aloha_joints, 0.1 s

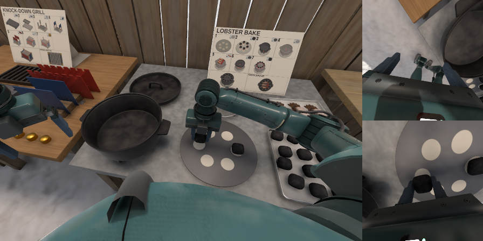R joints 47 40 -59 111 61 -101 84, 405 -171 56, -1 0 -100, -42 -91 0, 43. L joints 90 64 -82 119 -86 96 -108, 392 267 208, 1 0 -100, 29 -96 1, 110. Torso joints 321. Base. Camera 105 -19 526, 64 -16 -75, -25 -97 0
[1.575, 1.122, -1.439, 2.076, -1.507, 1.680, -1.888, 1.00, 0.824, 0.702, -1.023, 1.939, 1.063, -1.768, 1.467, 0.39, 0.321, 0.000, 0.000, 0.000]

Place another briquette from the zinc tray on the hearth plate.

[1.575, 1.122, -1.439, 2.076, -1.507, 1.680, -1.888, 1.00, 0.800, 0.696, -1.039, 1.916, 1.033, -1.736, 1.455, 0.30, 0.321, 0.000, 0.000, 0.000]
